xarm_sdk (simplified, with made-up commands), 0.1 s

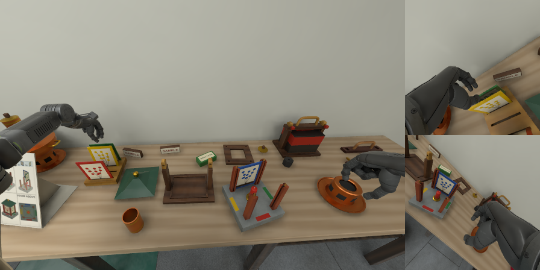R 401 -337 303, -1 -1 -100, 91 42 -1, 25, tips 15 19 124, 15 75 125, 6 43 74, -10 40 66, -21 39 59. L 556 635 192, 0 0 -100, -96 -29 0, 15, tips 16 -32 124, 24 -62 125, 6 -62 125, -10 -40 66, -21 -39 59. Base. Camera 80 18 659, 78 16 -61, 20 -98 0
right.set_servo_cartesian([400.8, -336.5, 303.5, -179.5, 0.3, 114.9])
right.set_gripper_position(225)
right.move_thumb(15.1, 18.9, 123.9)
right.move_index(15.0, 75.2, 125.0)
right.move_middle(6.3, 43.5, 73.9)
right.move_ring(-9.7, 40.3, 65.8)
right.move_little(-21.1, 39.0, 59.4)
left.set_servo_cartesian([556.2, 635.4, 191.9, 179.9, 0.3, -73.4])
left.set_gripper_position(133)
left.move_thumb(15.5, -31.8, 124.5)
left.move_index(24.1, -61.8, 125.1)
left.move_middle(6.1, -61.9, 125.4)
left.move_ring(-10.0, -40.3, 65.9)
left.move_little(-21.2, -39.5, 59.1)
base.move(0.0, 0.0, 0.0)

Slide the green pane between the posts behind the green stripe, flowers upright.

right.set_servo_cartesian([400.7, -336.4, 303.6, -179.5, 0.2, 114.9])
right.move_thumb(15.2, 18.7, 123.9)
right.move_index(15.0, 75.1, 125.0)
right.move_middle(6.3, 43.6, 73.8)
right.move_ring(-9.8, 40.3, 65.8)
right.move_little(-20.9, 39.7, 58.6)
left.set_servo_cartesian([555.8, 634.8, 191.7, 179.9, 0.3, -73.4])
left.set_gripper_position(135)
left.move_thumb(15.5, -31.9, 124.5)
left.move_index(24.1, -61.9, 125.1)
left.move_middle(6.1, -61.7, 125.3)
left.move_ring(-10.0, -40.2, 65.4)
left.move_little(-21.0, -39.5, 59.1)
